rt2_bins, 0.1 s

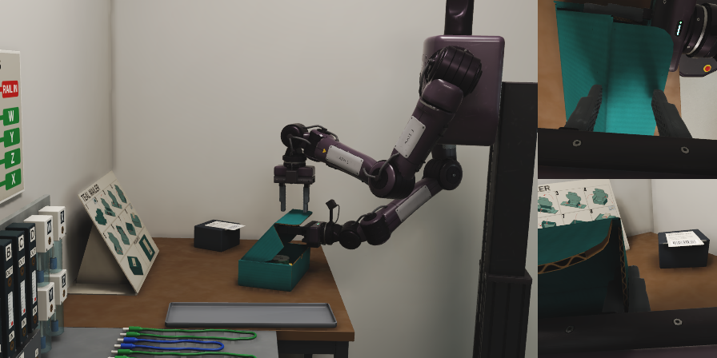R 514 -109 118, 99 -13 -2, -13 -99 -4, 3. L 472 -30 203, -3 0 -100, -100 8 3, 55. Base. Camera 204 1823 589, 18 -97 -16, -98 -19 3

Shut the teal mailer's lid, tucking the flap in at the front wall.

0 128 128 128 128 128 128 255 129 129 123 129 123 127 129 128 128 128
